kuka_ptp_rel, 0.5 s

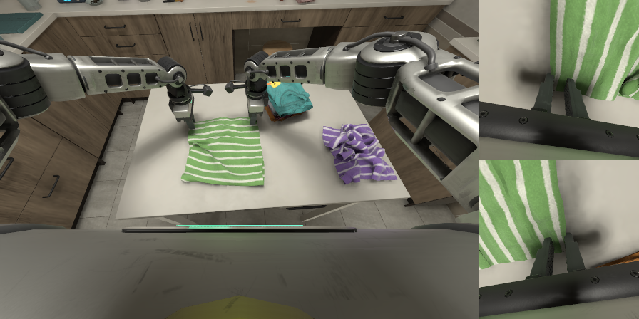R joints 81 5 -112 52 -83 66 -46, 537 -51 854, 0 0 -100, 100 5 0, 18. L joints 80 30 -107 73 -93 66 -42, 513 182 854, 0 0 -100, -100 -6 0, 17. Torso joints 478. Base. Head 0 62. Camera 104 0 1332, 47 0 -88, 0 -100 0

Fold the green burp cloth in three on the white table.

R: PTP_REL {A1 0.28, A2 0.68, A3 -0.22, A4 1.60, A5 -0.35, A6 -0.35, A7 0.96}
R: GRIP(13.4)
L: PTP_REL {A1 0.03, A2 0.16, A3 -0.02, A4 0.43, A5 0.12, A6 0.25, A7 0.15}
L: GRIP(13.3)
